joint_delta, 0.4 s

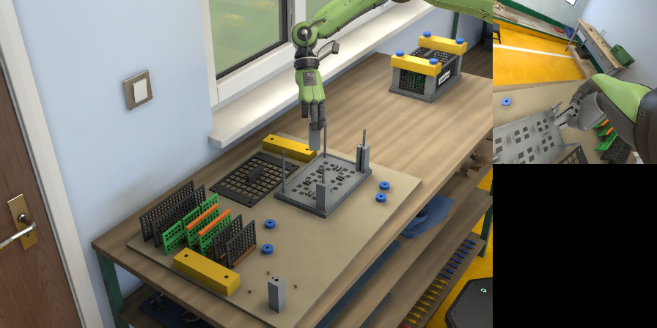R joints -49 117 57 59 84, 479 -555 265, -1 -1 -100, 75 66 -1, 22, tips 14 28 124, 23 66 125, 7 65 125, -10 43 55. Torso joints 793. Base. Camera 1608 193 1037, -63 -55 -55, -63 77 -6

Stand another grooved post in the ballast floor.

R482506451375721486t501519494i499489497m499491497r500500500 B500500500
